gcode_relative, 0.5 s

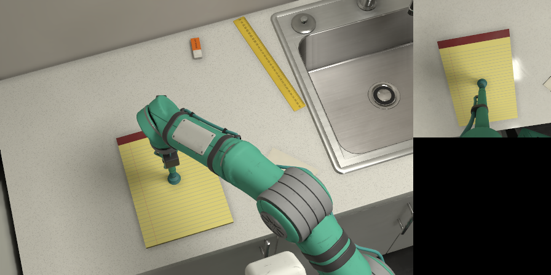R 363 488 7, 0 -1 -100, 51 -86 1, 40. Camera -244 202 1559, 42 14 -90, 24 -97 -3

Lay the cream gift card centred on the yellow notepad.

G91 G1 X5.4 Y-17.0 Z31.7
